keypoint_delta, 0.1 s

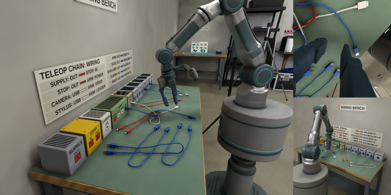R 148 332 857, 26 96 2, 96 -26 9, 34. Base. Camera 1239, 0 34 94, 100 0 0

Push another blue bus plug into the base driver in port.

R540504488498501504497497538 B500500500
